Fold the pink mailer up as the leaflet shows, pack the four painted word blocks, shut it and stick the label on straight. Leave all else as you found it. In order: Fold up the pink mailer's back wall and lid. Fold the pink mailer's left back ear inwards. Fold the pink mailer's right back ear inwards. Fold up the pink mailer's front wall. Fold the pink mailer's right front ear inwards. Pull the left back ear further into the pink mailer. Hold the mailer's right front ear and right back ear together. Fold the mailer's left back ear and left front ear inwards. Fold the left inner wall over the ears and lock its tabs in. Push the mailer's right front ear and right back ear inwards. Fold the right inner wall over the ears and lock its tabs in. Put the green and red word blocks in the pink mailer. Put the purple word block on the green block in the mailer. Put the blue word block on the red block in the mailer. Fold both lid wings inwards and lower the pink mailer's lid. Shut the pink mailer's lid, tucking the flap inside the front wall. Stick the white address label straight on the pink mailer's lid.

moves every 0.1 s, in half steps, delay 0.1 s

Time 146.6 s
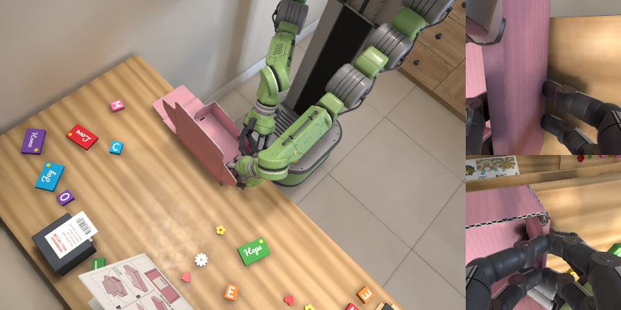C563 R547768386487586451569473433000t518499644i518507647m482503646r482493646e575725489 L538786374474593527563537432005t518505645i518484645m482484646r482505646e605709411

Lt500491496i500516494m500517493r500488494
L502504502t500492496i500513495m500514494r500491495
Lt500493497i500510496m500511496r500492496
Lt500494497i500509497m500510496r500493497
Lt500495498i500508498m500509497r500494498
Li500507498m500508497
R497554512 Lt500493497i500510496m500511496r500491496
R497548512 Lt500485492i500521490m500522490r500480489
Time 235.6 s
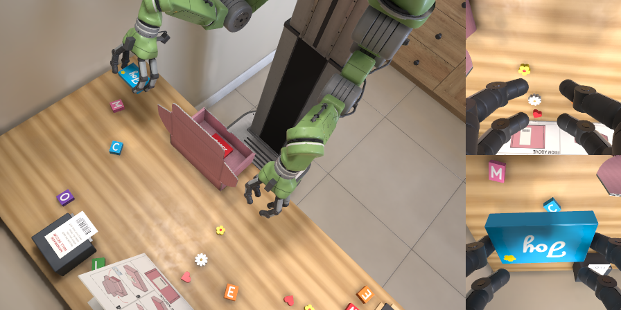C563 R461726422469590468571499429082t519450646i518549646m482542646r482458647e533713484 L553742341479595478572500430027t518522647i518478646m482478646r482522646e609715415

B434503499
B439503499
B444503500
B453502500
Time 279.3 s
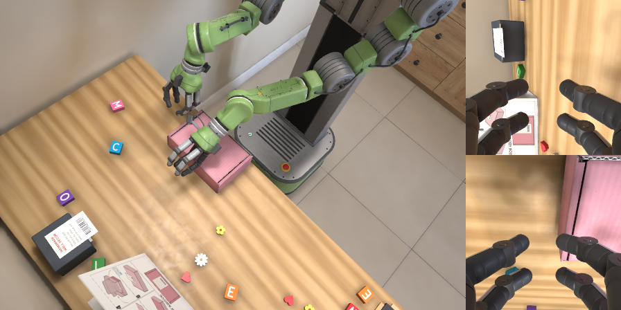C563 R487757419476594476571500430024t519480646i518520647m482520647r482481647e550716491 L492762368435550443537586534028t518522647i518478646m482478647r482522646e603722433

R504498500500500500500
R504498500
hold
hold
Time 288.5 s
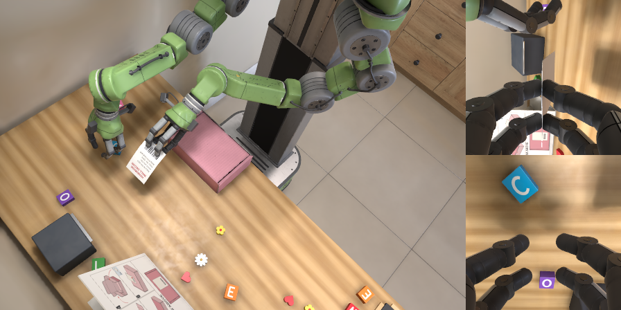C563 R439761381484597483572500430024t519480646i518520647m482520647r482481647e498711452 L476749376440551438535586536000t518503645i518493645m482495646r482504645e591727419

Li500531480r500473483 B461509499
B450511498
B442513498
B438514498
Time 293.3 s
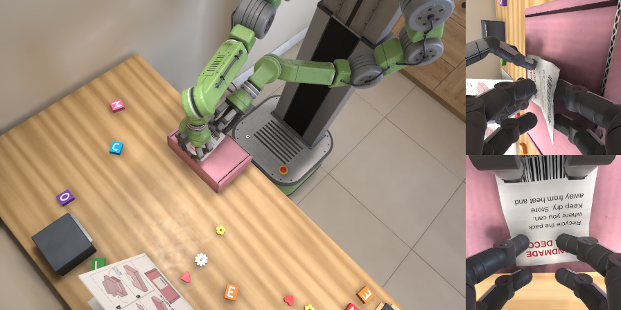C563 R502769387498600499572501430024t519480647i518520646m482519646r482481647e539696455 L518765403440550438535587536023t518520647i518481647m482483647r482520646e633730446

Ri500501501r500498500 Li500498500
Lt500503499r500508500
Rm500504501 Lt500498499i500506498m500506498r500499499
Lt500492498i500511496m500511496r500492498
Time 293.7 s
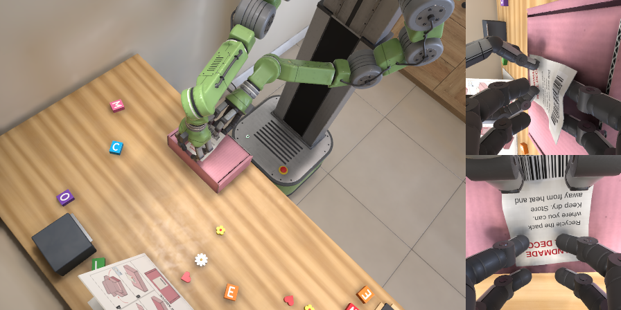C563 R502769387499600499572500430024t518480646i518520646m482519646r482480646e539696455 L518764403440550438535587536029t518525646i518481647m482481647r482522646e632730446

Rr500499501 Lt500489498i500514495m500514495r500487497
Rt500501501
Rm500505502 Lt500495499i500507498m500507498r500492497
Lt500505503i500487505m500487505r500509503
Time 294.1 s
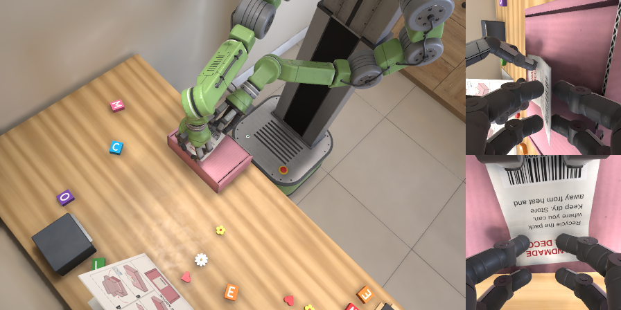C563 R502769387499600499572500430023t518481647i518520646m482519646r482480646e539696455 L518765403440550438535587536004t518515644i518494642m482495642r482512644e633731446

Ri500502502 Li500485505m500485505r500511504
Lr500512503
Ri500502501r500498501 Lr500508502
Rt500499500
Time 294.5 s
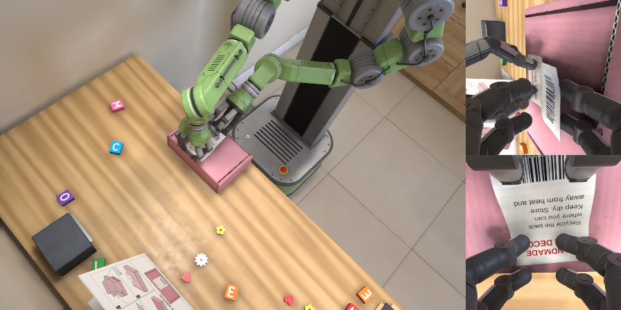C563 R502769387499600499572500430023t518481647i518519647m482520647r482480647e539696455 L518765403440550438535587536024t518520647i518480647m482480647r482521647e633730446

Lr500505501
Ri500503501 Lr500504500
hold
L498502498t500494500i500505500m500505500r500499500
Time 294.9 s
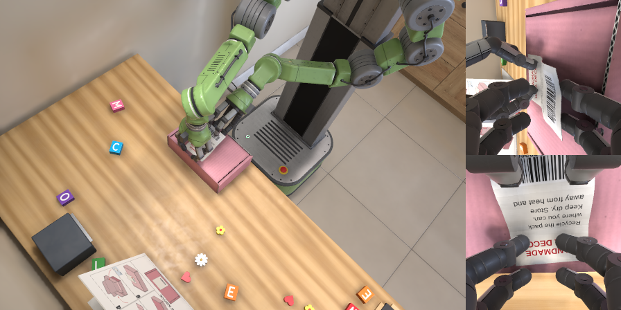C563 R502769387499600499572500430023t518480647i518519646m482520647r482480647e539696455 L518765403440550438535587536025t518521647i518479647m482480647r482522647e633730446

L496504496r500499500
L493504495t500494500i500506500m500505500
Rm500505502 Lt500494500i500506500m500506500
L498502498t500494500i500505500m500505500
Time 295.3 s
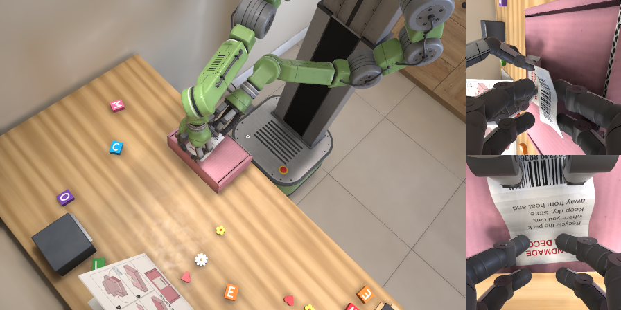C563 R502769387498600499572500430023t518480647i518519646m482520647r482480647e539696455 L518765403440550438535586536009t518512647i518487647m482487647r482519647e632730446

Ri500504502 Lt500494500i500506500m500506500
Lt500500499i500506500m500506500
Li500506500m500506500
Lt500497499i500502499m500502499r500499500
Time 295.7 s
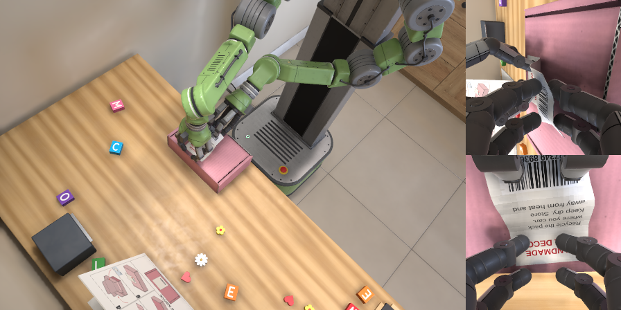C563 R502769387499600498572500430023t518480647i518519647m482520647r482480647e539696455 L518765403440550438535586536003t518511647i518492647m482493647r482519646e632730446

R500520504504500496500 L502500500t500486495i500514493m500514493r500485495
R500520504509500491500 L504498502t500478489i500525484m500524484r500473487
R500520502513500488500i500505501r500499501e476470466 L504494504t500476486i500532478m500529480r500470483e504498500
R500518502515500486500m500506502 L502494504t500484491i500525484m500520488r500482492
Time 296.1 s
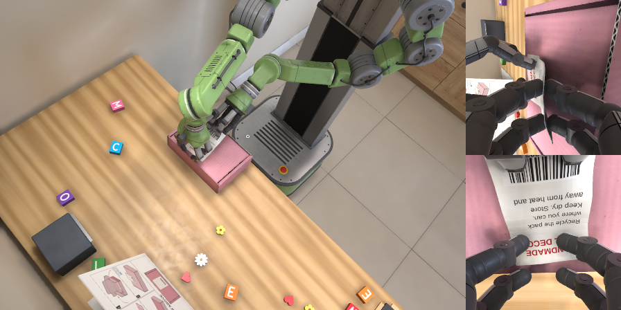C563 R502769386504600504572500430027t518480647i518522648m482519646r482479646e536692451 L519765403440550438535587536000t518505645i518494645m482499644r482509643e633730446

R503518506513500488500i500502500m500506502 L504496502t500486493i500523486m500517490r500487495
R505518509i500499500
Ri500497499 L500500500
Ri500497499 Lr500486494
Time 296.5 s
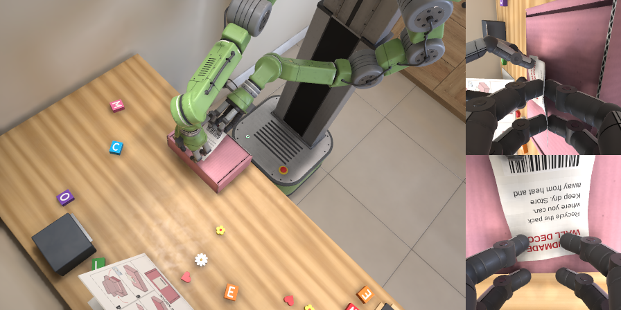C563 R501768386507600507572500430027t518480647i518522647m482520646r482479646e533686447 L519764403440550438535586536000t518505645i518495645m482499644r482510643e633730446

hold
hold
Ri500499500m500507503
hold
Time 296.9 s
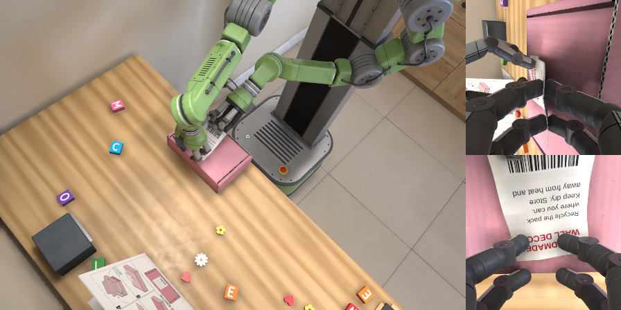C563 R502768386507600507572500430025t518480647i518521647m482520646r482480646e533686447 L519764404440550438535587536000t518505645i518495645m482499644r482510643e633730446

hold
Rr500500502 L500502498
hold
L500502498
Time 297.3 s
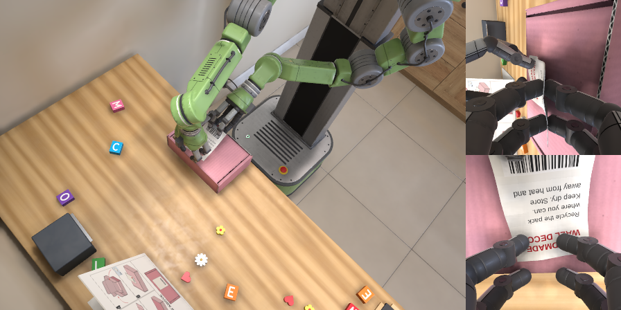C563 R501768386506600507572500430024t518480647i518520647m482520646r482480647e533686447 L519764403440550438535587536000t518505645i518495645m482499644r482510643e633730446

hold
hold
L502500498500504500500t500485492i500524486m500516491r500487495
L504500496500506500500
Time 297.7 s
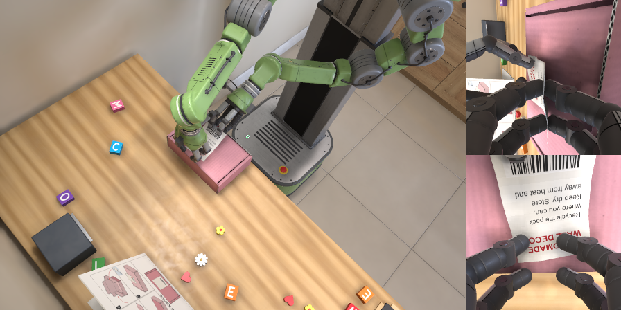C563 R501768386506600507572500430024t518480647i518520647m482520647r482480647e533686447 L519764403439550439536587535000t518505645i518495645m482499644r482510643e634730446

Rr500499501 L504500496500508500500
L504500496500508500500
L504500496500508500500
Rr500499501 L504500496500508500500
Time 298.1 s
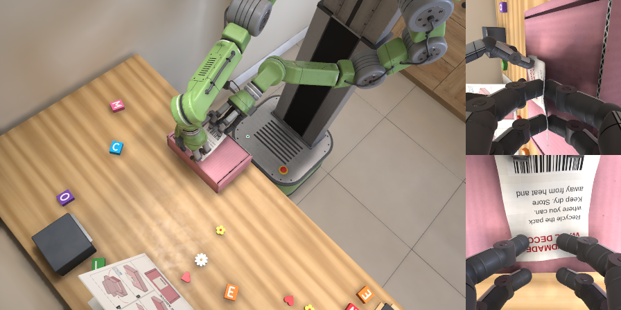C563 R501768386506600507572500430024t518480647i518520647m482520646r482480647e533686447 L520764402435550442538586533000t518505645i518495645m482499644r482510644e636730446

L504500496500508500500
L504500496500508500500
hold
hold
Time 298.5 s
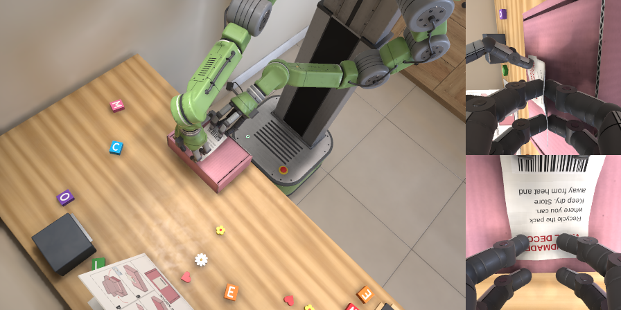C563 R501768386506600507572500430024t518480647i518520647m482520646r482480647e533686447 L520764402433550445539586532000t518505645i518495645m482499644r482510644e638730446

hold
hold
L498502502
L496502504
L496502504
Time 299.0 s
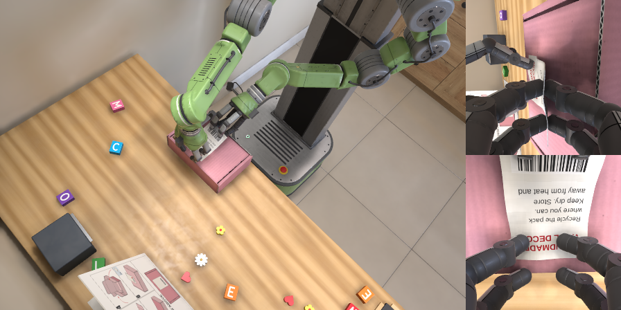C563 R501768386507600507572500430024t518480647i518520647m482520646r482480647e533686447 L520764402433550445539587532000t518505645i518495645m482499644r482510644e638730446

Rm500508503r500499501 Li500524485
R507520509502500498500 L500502502
R507522509496500502500e513546523 Le500502500
R507522511493500507500e525572539 Le500504500
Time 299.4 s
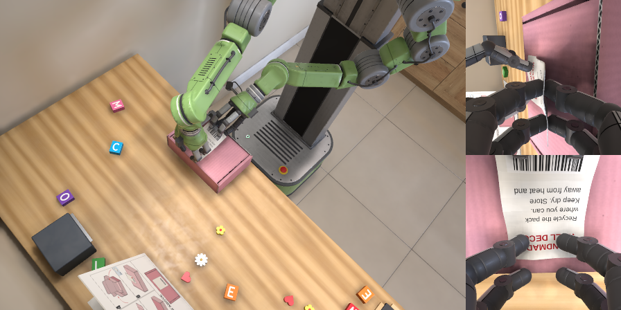C563 R501768386505600505571500430024t518480647i518520647m482520647r482480647e534689448 L519765403433550445539586532000t518505645i518495645m482499644r482510644e638730446

R508524513489500511500 Lr500488496
R507524511487500512500m500508502
R505524507493500507500 Lt500482490i500527482m500519488r501485494
R505522506498500502500 Lt500480488i500530479m500522486r501482492
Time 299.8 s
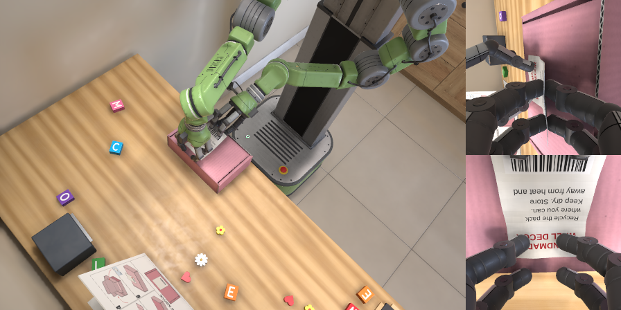C563 R502769387497600497572500430024t518481646i518520647m482522647r482480647e540701456 L520765403433550445539587531000t519506645i518495645m482498644r482510644e638731446

Lt499478486i500532477m500525483r501479490
Rm500505501r500500499
Rm500504501
hold
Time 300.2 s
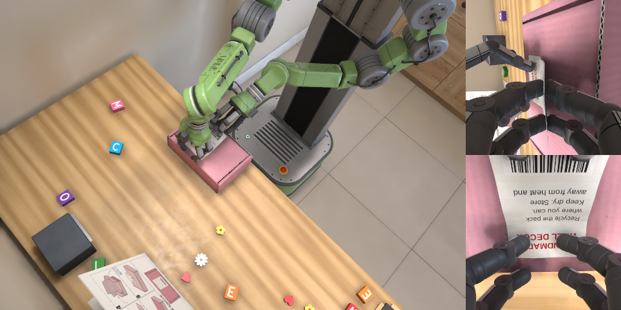C563 R502769387497600497571500430024t518481646i518520646m482522647r482480647e540701456 L520765403433550445539586531000t518505645i518495645m482499644r482509643e638730446

Rm500503501 Lt500481489i500528481m500522486r500483492
Lt500492496i500513493m500510495r500493497
Rt500498501m500502501 Lt500501500i500499500m500500501r500500501
Lt500501500m500499500r500501500
R503522506 Lt500501500i500498500m500498500r500502500
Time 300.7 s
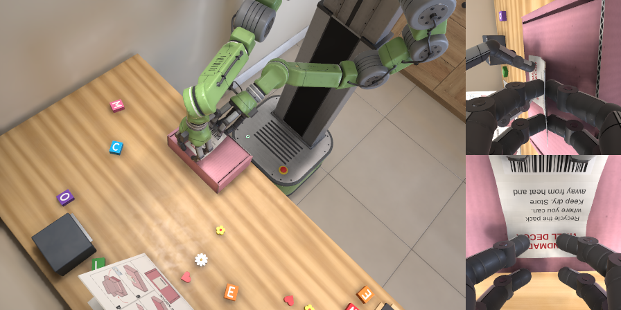C563 R502769387497600497571500430024t518480646i518520646m482522647r482480646e540701456 L520765403433550445539586532000t518507646i518493645m482497645r482510644e638730446

Rm500502500 Lt500501499i500498500m500498499r500502500
Rm500501500 Lt500505500i500495500m500495500r500505501
Lt500513500i500488501m500486501r500514502
Rt500498502 Lt500514501m500486502r500518503
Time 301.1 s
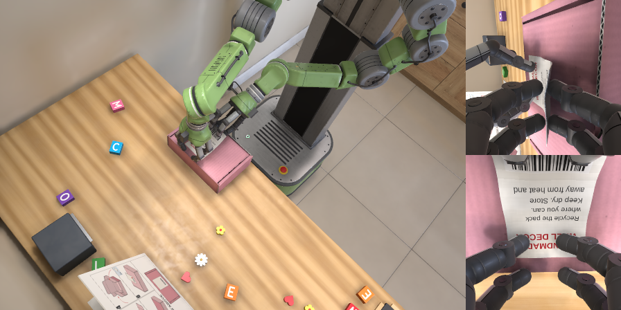C563 R502769387497600497572500430024t518480646i518520646m482522647r482480646e540701456 L519765403433550445539587532016t518518646i518486646m482488645r482518645e638730446

Rm500500501 Lt500511500i500492501r500518502
Lt500506500m500495501r500514502
Rm500499500 Lt500504500i500500501m500498501r500510502
Lt500495499i500506498m500505499r500498500
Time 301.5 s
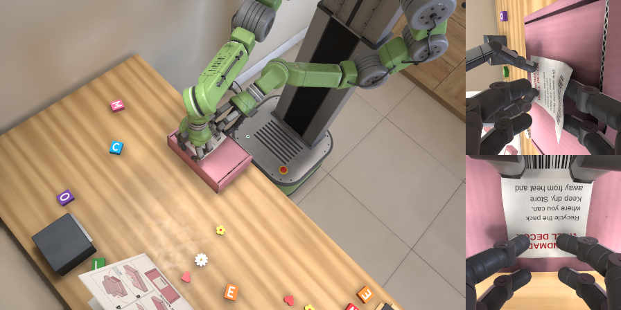C563 R502769387497600497572501430023t518480647i518520646m482522647r482480646e540701456 L519764403433550445539587532029t518526647i518481647m482481646r482525646e637730446

Rm500499500 Lt500490498i500511496m500510497r500491498
Rm500498500 Lt500488497i500513495m500513495r500487497
Lm500509497
R503526506498500500500i500501501m500498499 Lt500497500i500504500m500504500r500496500
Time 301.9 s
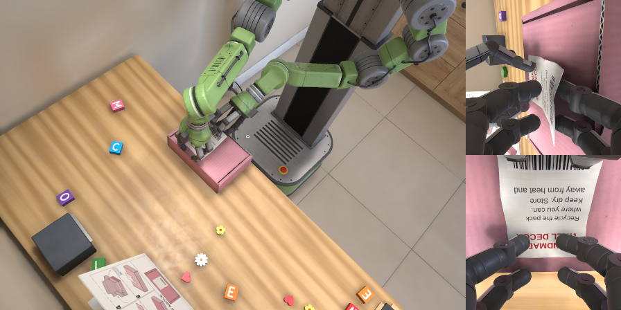C563 R502769387497600498572501430023t519480647i518520646m482522647r482480646e540701456 L520765403433550445539586532005t518515644i518493642m482493642r482514643e638731446

R503530506494500503500m500497499 Lt500500501i500499502m500499502r500502502
R503530508 L504500504i500498501m500498501r500502501
Rm500499500 L509500509t500501499i500499499m500499499
Rm500501500 L512500513t500501499i500499499m500499499r500501499
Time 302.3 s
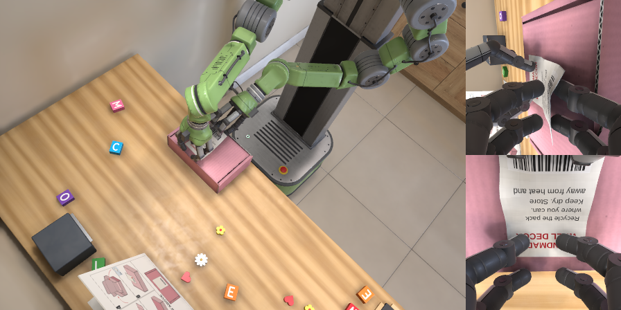C563 R502769387496600496572500430023t519480647i518520646m482519646r482480646e540702457 L520765403433550445539587532008t518517646i518493643m482492643r482516645e638731447

L514500515t500501498i500498499m500498499r500501498
L514498515t500501499i500497500m500497500r500502498
Rt499497502 Li500497500m500497500
Ri500502502 Lt501500500
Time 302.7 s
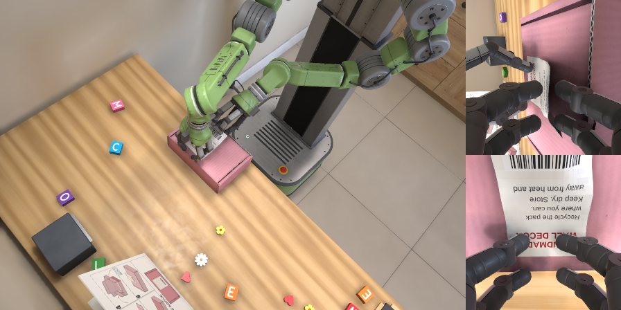C563 R502769387496600496572500430023t519481646i518519646m482520646r482480646e540702457 L521765405432550446538587531011t518518645i518490642m482490643r482519646e640731447

Rt498497502 Lt500499500r500499497
hold
Rt498496502
Lt500503501i500492502m500493502r500502501
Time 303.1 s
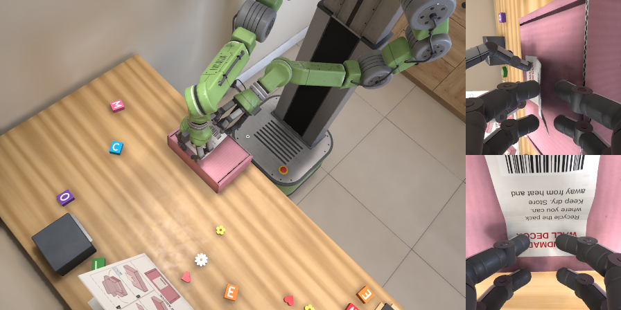C563 R502769387496600496571500430023t519480647i518519646m482520646r482480646e540702457 L523765406433550445539587531012t518517644i518489643m482489643r482518643e641731447

Ri500503502 Lt500504502i500490503m500491503r500503503
L498500498t500506502i500489503m500489503r500505503
Ri500504502 L502500504i500493502
L505500507t500503500i500496501m500495501r500503501
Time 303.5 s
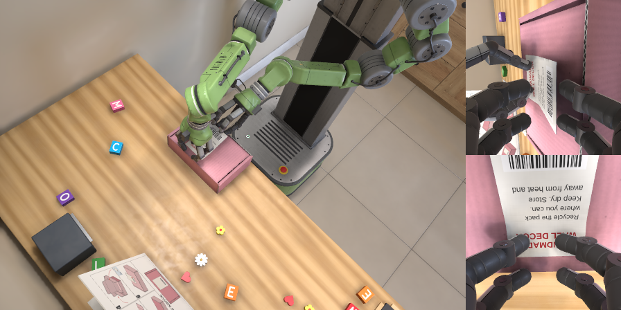C563 R502769387496600496571500430023t518480647i518519646m482520646r482480646e540702457 L523764406433550445539587532028t518523647i518478646m482478646r482523646e641730447

L507500507i500498501
L507502505t500501500
Ri500505502 L502502504i500499500
hold
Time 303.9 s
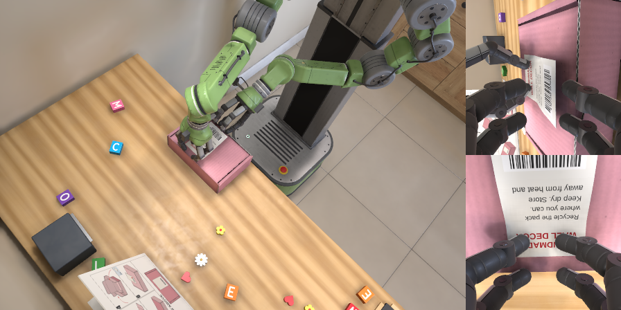C563 R502769387496600496571500430023t518480647i518519646m482520646r482480646e540702457 L524764408433550445539587532032t518524646i518476646m482476646r482524647e643730447

hold
L498502498
Ri500505502
Ri500506502
hold
Rt499495501
L498502498
Rt499495502i500506503 L496504498
R501530506
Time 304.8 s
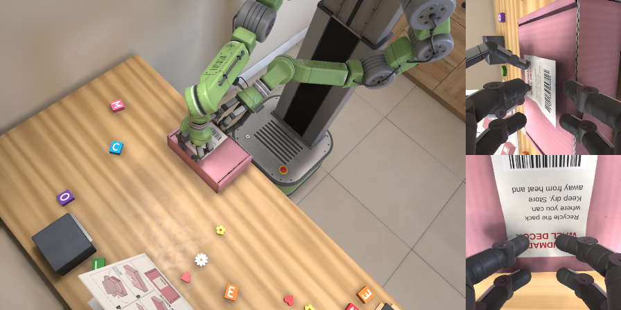C563 R502769387496600496571500430023t518480646i518519646m482520646r482480646e540702457 L524764407433550445539587532032t518524646i518476646m482476646r482524647e642730447

Rt500501500i500498500m500495499r500505499
Rt500506499i500492498m500490497r500510497
L500500498t500499500r500499500
Rt500505499m500495498r500505498 L525502491500498500500
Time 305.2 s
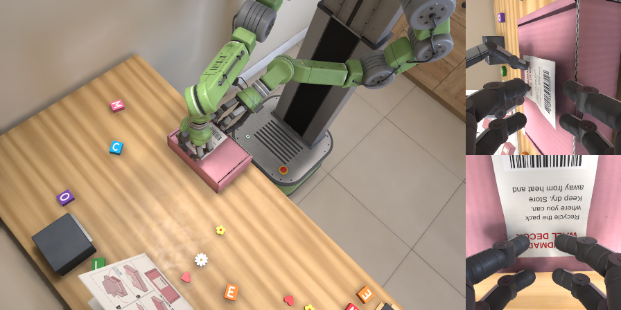C563 R502769387495600496572501430015t519483645i518514644m482512644r482487644e540702457 L524764408433550445539587532032t518524646i518476646m482476646r482524647e642730447

Rt500502500i500499500m500501500r500499500 L560506483500494500500t500496499i500506499m500506499r500494498
Rt500500501i500503501m500504501r500496501 L581514465500488500500t500497500i500503500m500503500r500497500
Rt499499502i500504502m500505502r500495502 L580518447500484500500t500499500i500502500r500498500
Rt499498502i500505502m500504502 L556526443500486500500i500499501m500499501r500502501
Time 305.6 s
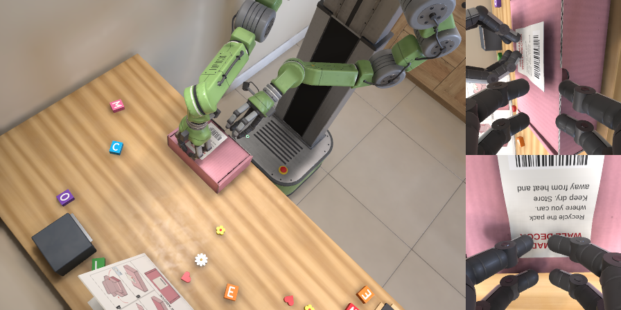C563 R501769388495600496572501430012t519484644i518512644m482514645r482485645e540702457 L538767401437550441537586534026t518521646i518479646m482479646r482521646e654730449

L525534453500490500500t500499500i500502500m500501500r500499500
R511526507496500500500i500505502m500502501r500498501 L503526470t500495499i500507498m500507498r500493498
R518522516494500503500i500505502 L498512486t500501500i500501500m500501500r500500501
R527520523492500503500i500505502 Lt500501501r500501501
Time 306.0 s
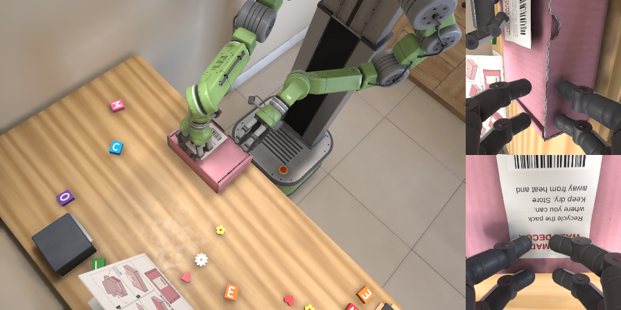C563 R502769388494600495572501430014t518483645i518513644m482517646r482483646e542705460 L542772394440550438535586536020t518519646i518483645m482482645r482517645e654730450

R529516527493500505500t501498502i500505502m500502500r500499500 Lt500501501
R523516524i500505502r500499500 Lr500502501
hold
Rr500499500
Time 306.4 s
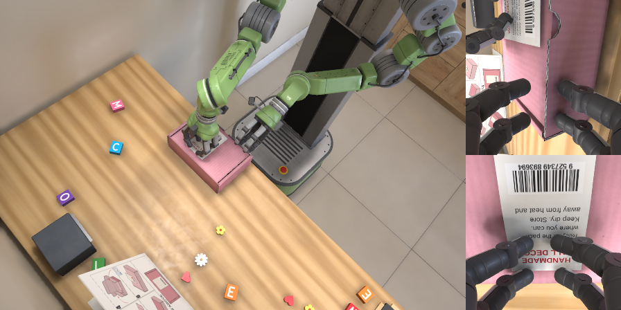C563 R506769391491599491572501431015t518484645i518515645m482519646r482482646e546710465 L542771394440550438535586536024t518520647i518480646m482480646r482520647e654730450

hold
Ri500504502
hold
Lr500499499
L500498504
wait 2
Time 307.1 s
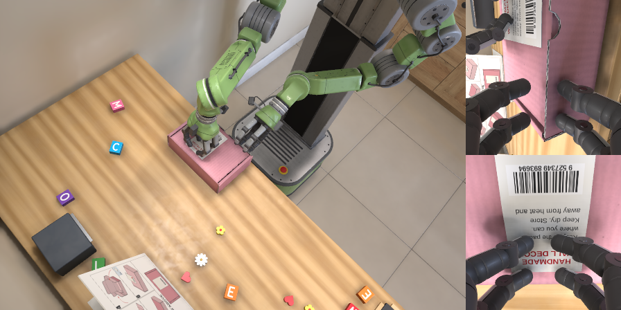C563 R506769391491599492572500431015t518484645i518515645m482519646r482481646e546710465 L542771394440550438535586536024t518520647i518480646m482480646r482520646e654730450

hold
R513518527500502500500
R523518544
R532518551
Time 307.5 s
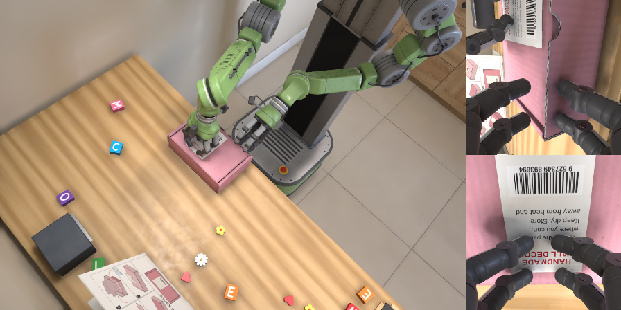C563 R508769394491599491571500430015t518484645i518515645m482519646r482481646e548712469 L542771394440550438535586536024t518520647i518480646m482480646r482520646e654730450

R535518546 Lr500500501
R537518542
R538518536
R538518514
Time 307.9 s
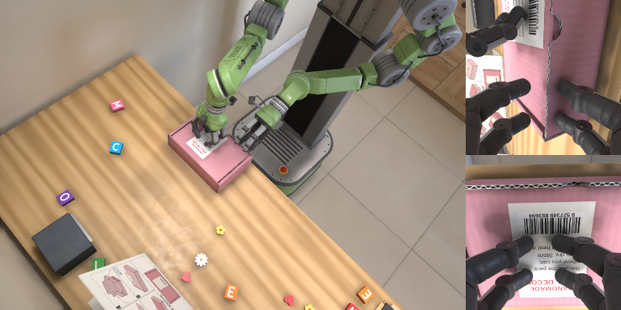C563 R514769401491599491571500430016t518484645i518515645m482519646r482481646e553717476 L542771394440550438535586536024t518520647i518480646m482480646r482520647e654730450

R531518488
R509516473
R486516467t500503500i500502501m500498500r500502500
R470516465t500506499i500497499m500494498r500506498
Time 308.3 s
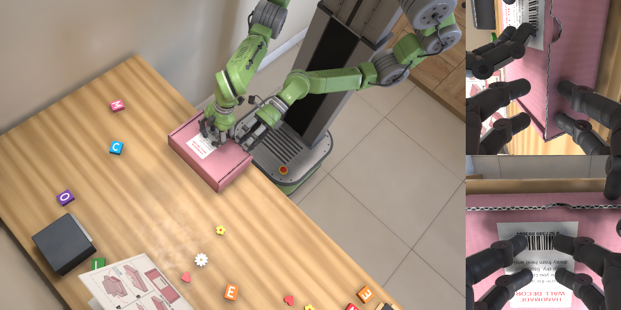C563 R517769398491599492571501430020t519480646i518516645m482519646r482481646e552714472 L542771395440550438535587536024t518520647i518480646m482480646r482520647e654730450

R466516466
R464514468t499502500i500498500m500497499r500503499
R466512470t499500501i500501501m500501501r500499501
R476512483t499498501m500502501r500498501
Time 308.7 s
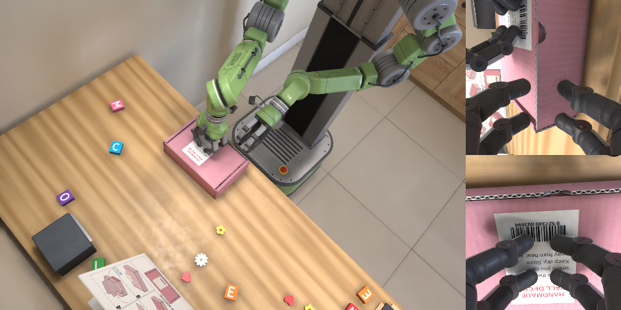C563 R511770390492599493571501430014t519484645i518514644m482514645r482486645e547709464 L542771394440550438535586536024t518520647i518480646m482480646r482520647e654730450

R489512495i500503502m500503501r500497501
Rt499497502
hold
R498510504i500504502
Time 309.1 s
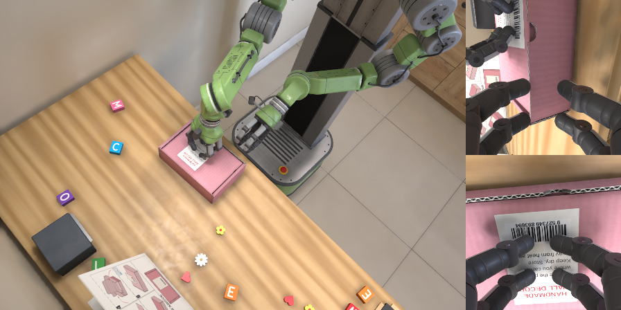C563 R509769389492599492571501430013t519485645i518514645m482517646r482483646e547709463 L542771394440550438535586536024t518520647i518480646m482480646r482520647e654730450

R498498502t500496502m500501501r500499501
R494482499t500498501i500501501m500498500r500501500
R475478475496496502500t500503499i500494498m500491497r500508497
R454480451494492505500t500507498i500491497m500490497r500510497
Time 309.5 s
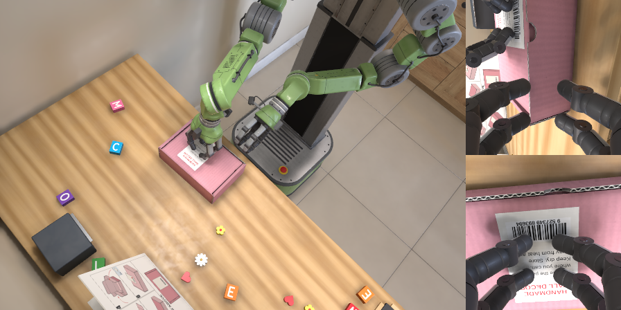C563 R508768388492599492571500430017t519483646i518516646m482516646r482484646e545707461 L542771394440550438535586536024t518520647i518480646m482480646r482520647e654730450

R443490438494492505500t500506498i500491497m500491497r500509497
R443498438494494505500t500498501i500503502m500503502r500497502
R459514456494496505500t500496502i500507503m500507503r500493503
R479526478t500494502i500510503m500510503r500490503
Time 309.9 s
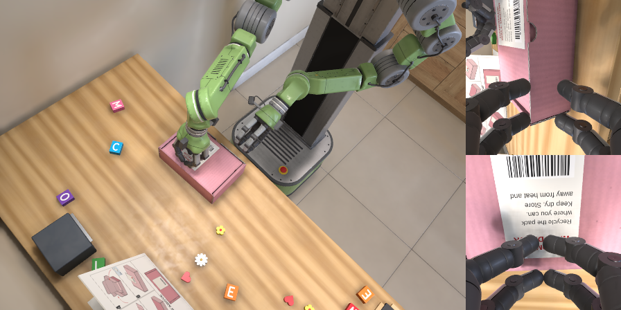C563 R497767375490599489575500434007t519487645i518510644m482510645r482490645e537693450 L542771394440550438535586536024t518520647i518480646m482480646r482520647e654730450

R493524495t500490501i500512501m500512501r500488501
Rt499482501i500519501m500515500r500485500
R500516504498500500500t499476502i500525502m500514500r500486500
Rt500477502i500524502m500510500
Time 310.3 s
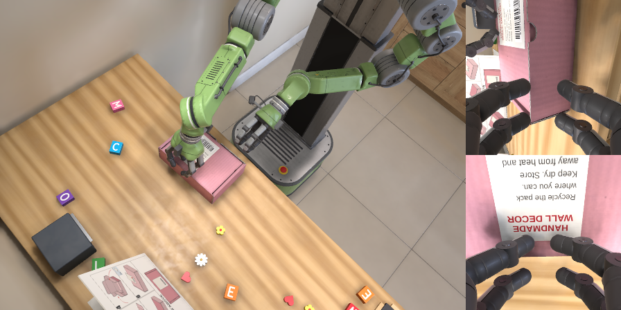C563 R495768373489599487575500434032t518475645i518523645m482527646r482473646e536690447 L542771395440550438535586536024t518520647i518480646m482480646r482520647e654730450

Rt500482501i500521501
Rt500487501i500518501 L498500500
Rt500493501i500508502m500499500r500501500
Rt500509500i500489501m500488498r500512498
